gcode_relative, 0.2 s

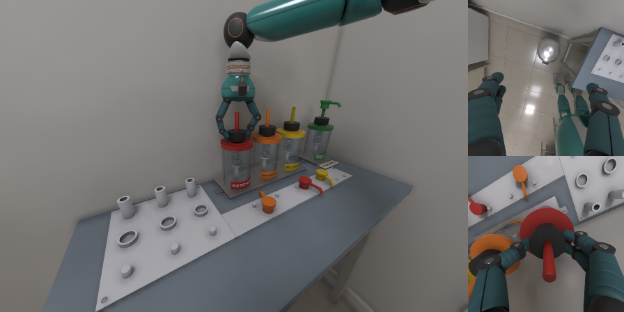R 479 -381 176, -1 2 -100, 59 81 1, 45, tips 0 -30 145, 12 32 146, -12 31 146. L 490 290 369, 0 0 -100, 0 -100 0, 126, tips 0 75 145, 12 -74 147, -12 -74 147. Base. Head -45 24. Camera 174 -65 297, 65 -64 -41, -70 -71 0

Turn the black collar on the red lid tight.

T1 G91 G1 X-1.5 Y0.4 Z-0.2 A-0.4 B0.1 C-12.2 S30.0
